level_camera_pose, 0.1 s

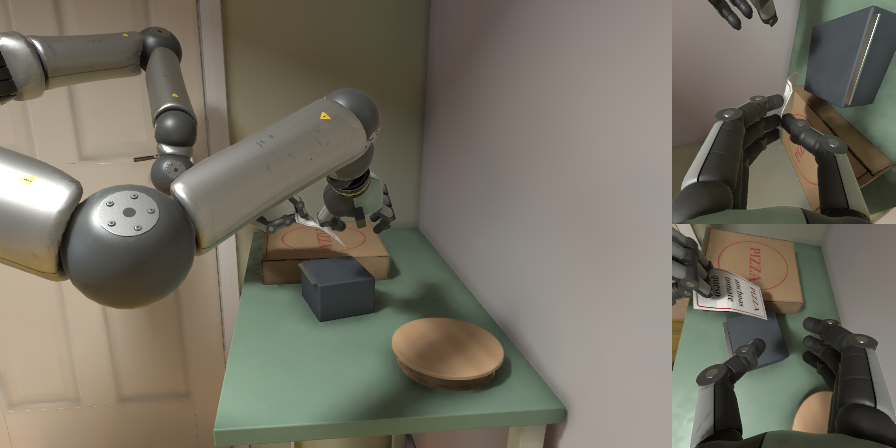R 38 252 815, 11 64 76, 97 -25 7, 43, tips 0 -31 145, 23 30 146, 0 30 147, -23 30 147. L -78 268 903, 89 38 24, -37 92 -11, 0, tips 0 5 143, 23 -9 147, 0 -10 143, -23 -10 147. Base. Camera 440, 0 30 95, 100 0 0
R509563454511564576597475507043t500500500i500500500m500500500r500500500 L480567476589538524463592489000t500500500i500500500m500500500r500500500 B500500500

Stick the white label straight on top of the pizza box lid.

R509563454511564576597475507044 L481568480589540523462592489000t500498499m500506498r500501500
